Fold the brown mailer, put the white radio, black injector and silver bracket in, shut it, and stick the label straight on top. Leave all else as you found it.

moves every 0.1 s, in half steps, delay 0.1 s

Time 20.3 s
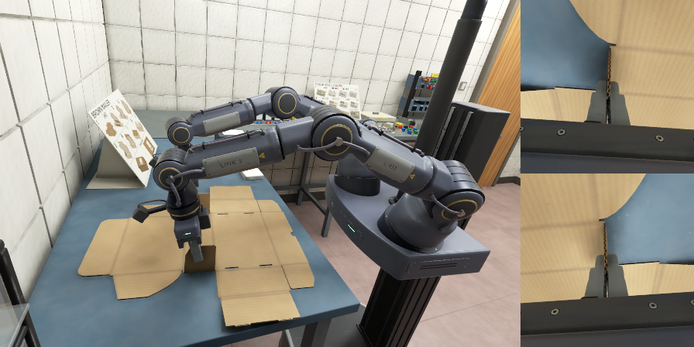C525 R463619440520598505479499598002e521541469 L476619380520598504479500598002e538537388

Le493510532
R505496502498500505500 L505498502498500505500e499494531
R508492503495500518500 L508494503495500518500e519454531
R515488504492500530500 L515490504495500531500
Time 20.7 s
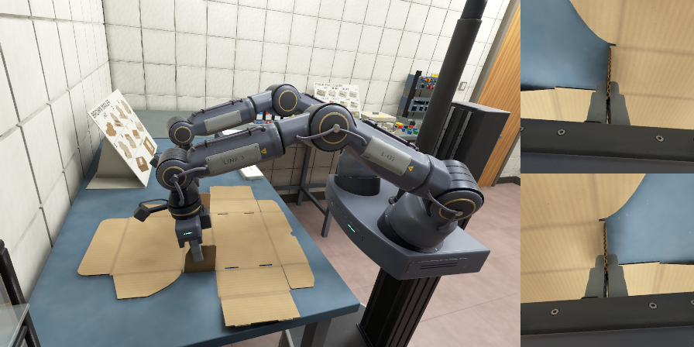C525 R463618440514599503479500598002e522535470 L476618380515599503479500598002e540533395

R520486504490500540500 L520486504493500541500
R522486505491500546500 L522486505489500547500
R528486507489500552500 L526486508487500553500
R530488508487500557500 L530488508487500557500
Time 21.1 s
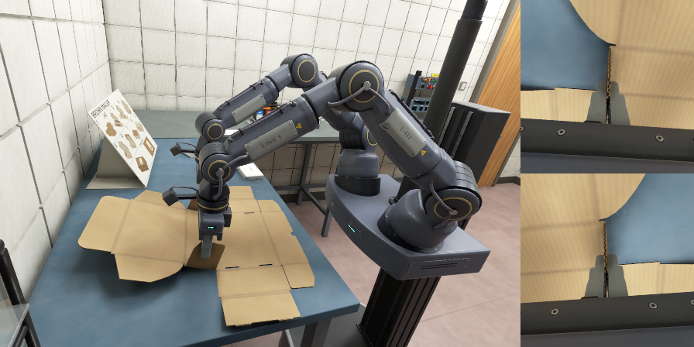C525 R468615441481598497479499598002e535513475 L480615381482598496479500598002e553512400

R532492507486498560500 L532492507487500561500
R534498506486498560500 L534496506487500561500
R536504505487500557500 L531500505487500557500
R533506504488500554500 L529502506488500554500
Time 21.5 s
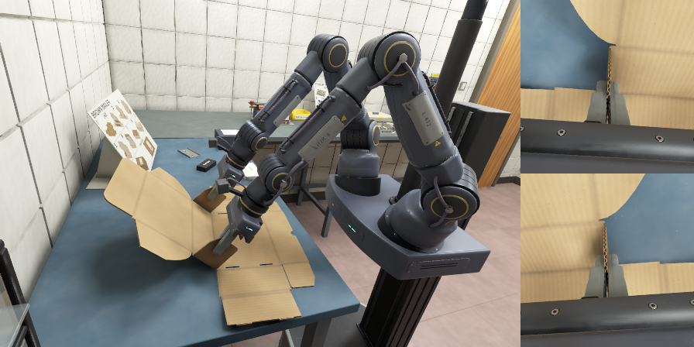C525 R474614443442580487479500598002e554503459 L487614383441580487479500598002e564502399

R530508503488500550500 L529506504488500550500
R521510503492500544500 L522506505490500545500
R516508506493500537500 L516506506492500535500
R511508504495500527500 L512506506494500525500
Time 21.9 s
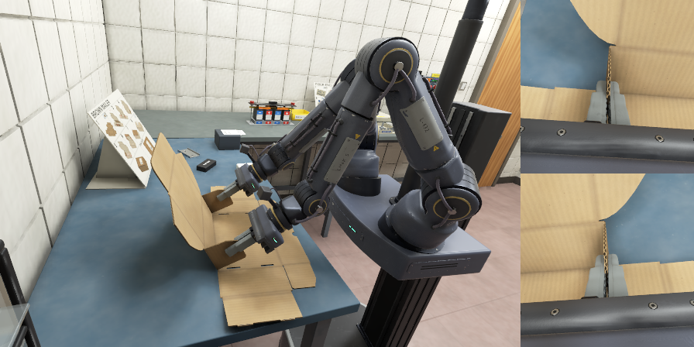C525 R479614443420558483479500598002e567515435 L492615383420558482479500598002e561504396

R505506502497500517500 L506504504498500514500
R500504500501500502500 L501502502501502502500
R488502497505500478500 L488498497505500478500
R480500494510500455500 L478494495510500455500
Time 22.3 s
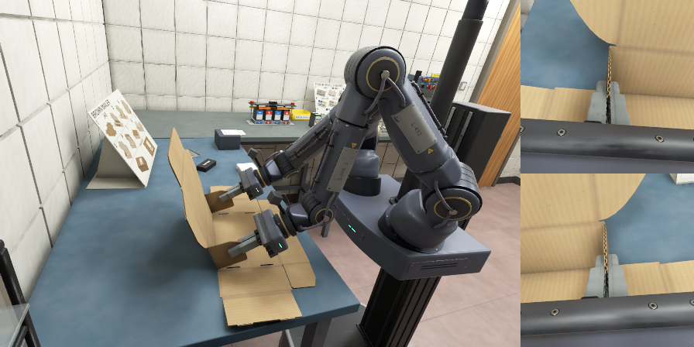C525 R479614443418555483479500598002e568520430 L492615383418555482479500598002e558506396

R474502492511498444500 L471496494511500444500
R472506493512498441500 L469498495513500443500
R471508494513500443500e391466676 L469500495514500445500
R469508495513498443500e395512643 L470502497514500445500
